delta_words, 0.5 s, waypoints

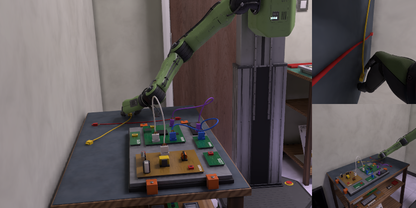R -150 477 1552, -15 55 82, -98 0 -18, 23, tips 16 20 124, 15 73 125, 6 44 74, -10 40 66. Base. Camera 1271, -1 27 96, 100 5 0

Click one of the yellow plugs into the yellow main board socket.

R right 0 tipaway 0 close 12t499508500i500491500m500500500r500500500
